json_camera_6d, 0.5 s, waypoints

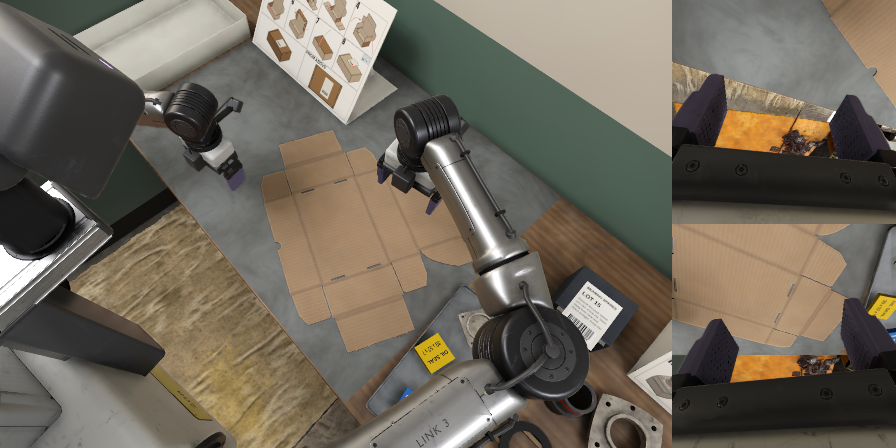R 133 -65 752, 2 44 90, 78 55 -29, 94. L -245 -117 873, 2 44 90, 78 55 -29, 94. Base. Camera 878, -2 -44 -90
{"right": {"position": [0.133, -0.065, 0.752], "rotation": [0.621, -0.709, 0.334, 0.783, 0.551, -0.288], "gripper": 0.094}, "left": {"position": [-0.245, -0.117, 0.873], "rotation": [0.621, -0.709, 0.333, 0.783, 0.551, -0.288], "gripper": 0.094}, "base": [0.000, 0.000, 0.000]}

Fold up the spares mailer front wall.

{"right": {"position": [0.134, -0.065, 0.752], "rotation": [0.621, -0.710, 0.332, 0.783, 0.551, -0.288], "gripper": 0.094}, "left": {"position": [-0.244, -0.117, 0.873], "rotation": [0.622, -0.709, 0.333, 0.783, 0.551, -0.289], "gripper": 0.094}, "base": [-0.047, 0.009, 0.173]}
